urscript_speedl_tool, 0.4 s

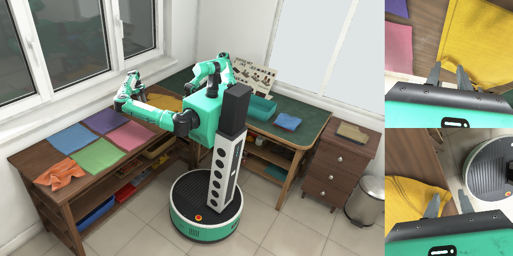R 32 1189 1814, -1 100 0, 70 1 -71, 40. L -314 1090 1771, 30 94 -17, 49 0 87, 35. Base. Camera 1963, 3 60 80, 100 -5 0

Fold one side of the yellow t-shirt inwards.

speedl(in_tool([0.000, -0.029, -0.001, 0.00, 0.01, 0.00]), a=5) # right
rq_move(181) # right
speedl(in_tool([0.000, 0.000, 0.000, 0.00, 0.00, 0.00]), a=5) # left
rq_move(174) # left
set_base([0.000, 0.000, 0.000])
